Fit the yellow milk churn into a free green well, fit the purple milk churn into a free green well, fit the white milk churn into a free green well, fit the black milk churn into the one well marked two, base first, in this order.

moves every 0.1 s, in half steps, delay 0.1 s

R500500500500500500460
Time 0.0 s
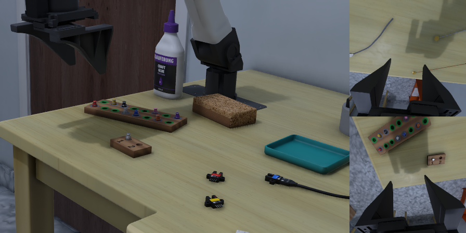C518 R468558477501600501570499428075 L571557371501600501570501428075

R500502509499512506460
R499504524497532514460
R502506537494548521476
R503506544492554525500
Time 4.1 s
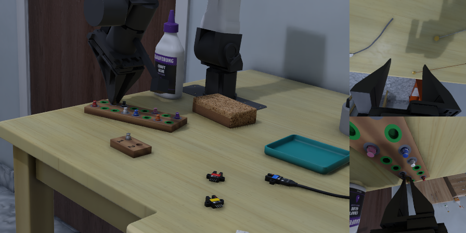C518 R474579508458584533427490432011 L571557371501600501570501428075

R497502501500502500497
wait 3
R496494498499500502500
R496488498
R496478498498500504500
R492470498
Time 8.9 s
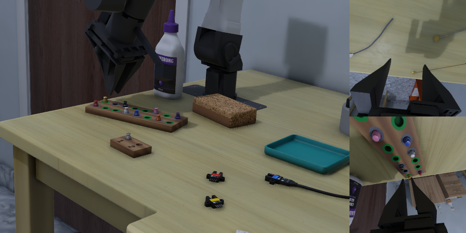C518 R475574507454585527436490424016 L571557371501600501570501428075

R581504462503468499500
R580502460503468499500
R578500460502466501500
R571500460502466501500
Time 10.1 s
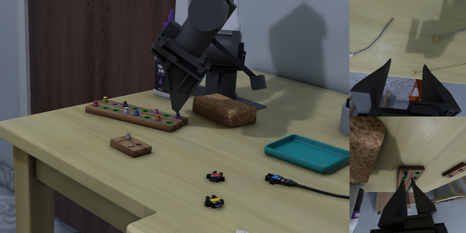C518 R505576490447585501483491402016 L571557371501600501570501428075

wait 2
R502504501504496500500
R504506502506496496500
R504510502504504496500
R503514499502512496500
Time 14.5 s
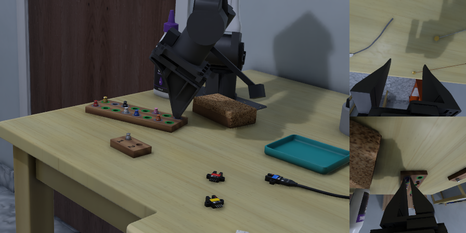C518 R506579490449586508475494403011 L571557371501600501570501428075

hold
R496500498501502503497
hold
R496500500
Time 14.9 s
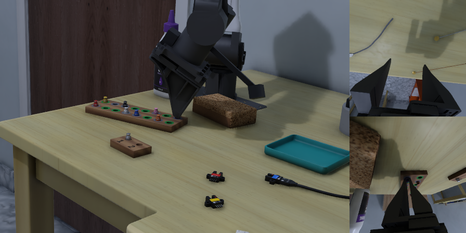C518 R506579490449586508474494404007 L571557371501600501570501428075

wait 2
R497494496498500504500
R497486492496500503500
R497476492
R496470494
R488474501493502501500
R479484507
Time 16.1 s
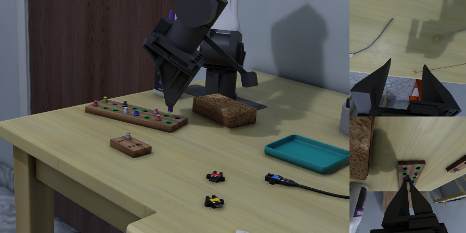C518 R501575491449586505474490404007 L571557371501600501570501428075

hold
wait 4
R497502501499502502500
R496500498
R496508503504502502500
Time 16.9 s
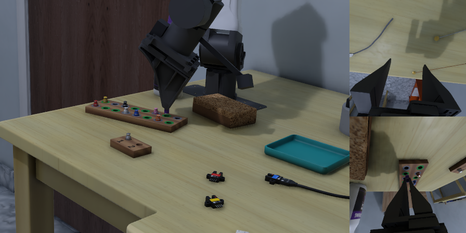C518 R500576492448585506474491404007 L571557371501600501570501428075

R499518506509504500500
R498524508509510500500
R498522504504516500500
hold
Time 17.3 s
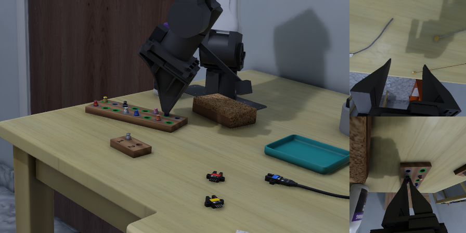C518 R500579493449586511471495405007 L571557371501600501570501428075

R496506500
hold
R498506499502502501500
hold
hold
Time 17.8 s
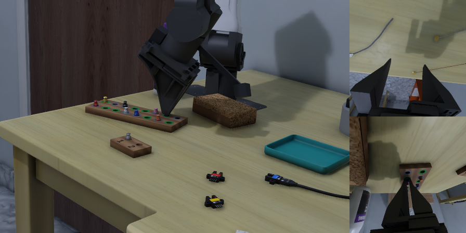C518 R500580493450586512467495406007 L571557371501600501570501428075

R497506501501502503509
hold
hold
hold
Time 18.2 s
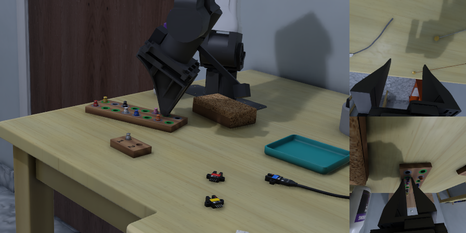C518 R500579493450585513467495406016 L571557371501600501570501428075

R496496498
R497480496497502501500
R483466494494502504500
R458460490490506506500
R434470494491510504500
R422486499495514502500
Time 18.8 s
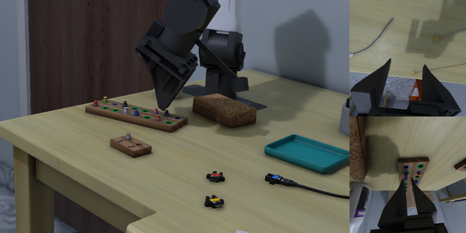C518 R499577493449585512467494406016 L571557371501600501570501428075

R423496502497514501500
R430502501497514501500
R449506504498510499500
R475512505501506498500
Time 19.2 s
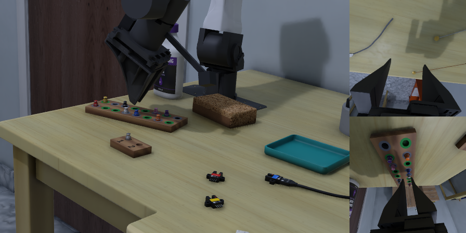C518 R484575494449585515458491410016 L571557371501600501570501428075

R496514504
R499510502
hold
hold
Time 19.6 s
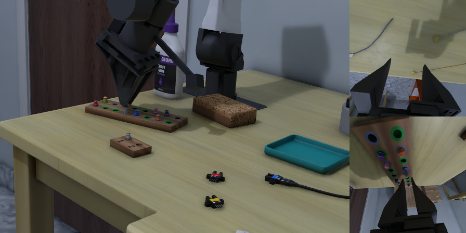C518 R481576495450585517456491411016 L571557371501600501570501428075

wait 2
R499504502502502501500
R496504503502504501500
R496510504504508502500
R499516502503510499500
R498516504503512499500
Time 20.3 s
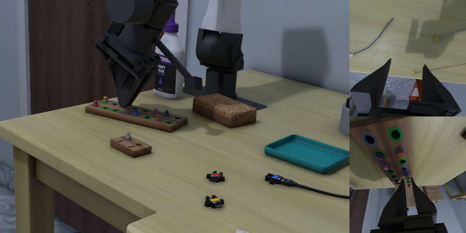C518 R481577495450585519453492412016 L571557371501600501570501428075

R497512501503510499500
hold
R497502501
hold
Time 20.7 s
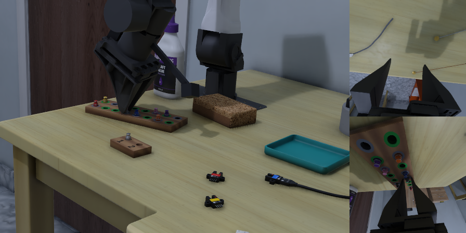C518 R481579495452585521449493414017 L571557371501600501570501428075

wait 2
R497500501502502501495
hold
R497500501499502502495
R496500498499502502497
R498500499499502502497
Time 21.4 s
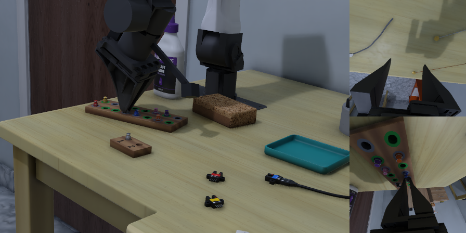C518 R481579496452585522449493414009 L571557371501600501570501428075

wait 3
R496492498
R496484496496502503500
R496474496
R494468495
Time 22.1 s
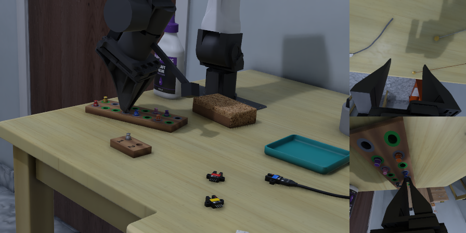C518 R481579496452585522449493414008 L571557371501600501570501428075

R485468495494500504500
R474474498491500504500
R474488507492500503500
R479498512
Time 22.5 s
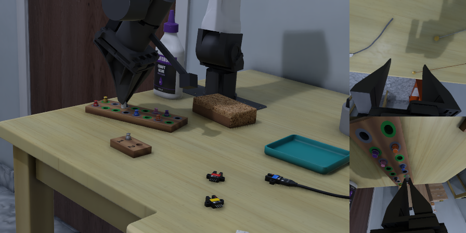C518 R479575496451585520449491414008 L571557371501600501570501428075

R485510513499500502500
R493516514504500500500
R497514510
hold
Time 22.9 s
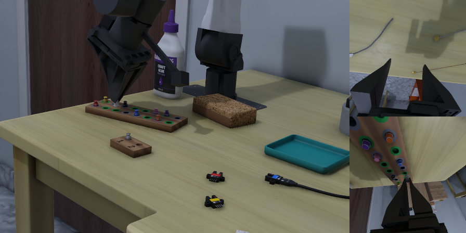C518 R476575497450585519449489415008 L571557371501600501570501428075

hold
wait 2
R496502504503502504500
R494498504
R494502504
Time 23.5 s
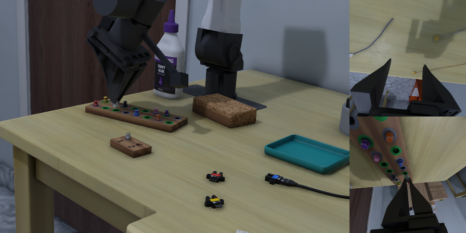C518 R476576498450584520449489415008 L571557371501600501570501428075

R496508503504502500500
R500514504506502496500
R499520506507504495500
R500520504506508496500
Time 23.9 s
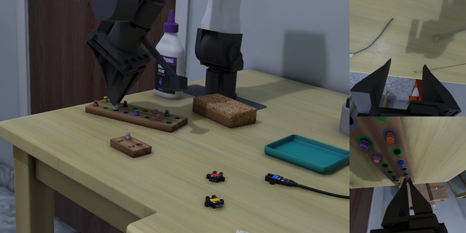C518 R476577498451584522448492415008 L571557371501600501570501428075

R497518501503512499500
R497512501500510500500
hold
hold
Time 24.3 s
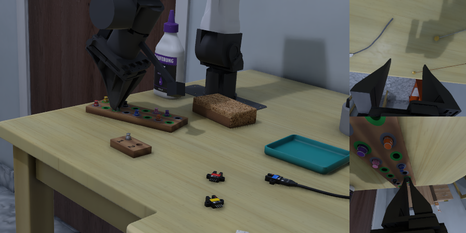C518 R476579499453585525445494417008 L571557371501600501570501428075

hold
hold
R498508499501504498509
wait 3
R497498496499502502500
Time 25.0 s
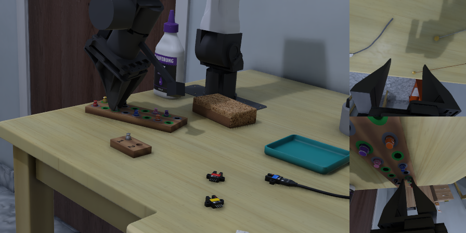C518 R476579499453585526444495417016 L571557371501600501570501428075

R496478496496502503500
R499470506496498503500
R513470520496494503500
R518480531495490502500
R521494535495490502500
